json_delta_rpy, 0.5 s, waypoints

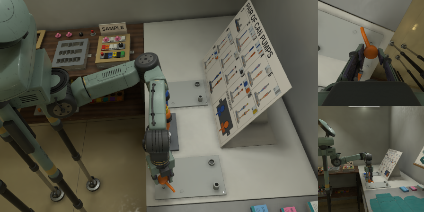R 547 -329 92, 0 0 -100, -98 -18 0, 36. Base. Camera 505 -793 1053, 8 64 -77, 98 -20 -7

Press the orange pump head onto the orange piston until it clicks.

{"arm": {"position": {"x": 0.0, "y": 1.3, "z": 11.1}, "rotation": {"roll": 0.0, "pitch": 0.0, "yaw": -45.9}, "grip": 0.17}, "base": {"forward": -0.3, "left": 0.3, "turn_left": 0.0}}
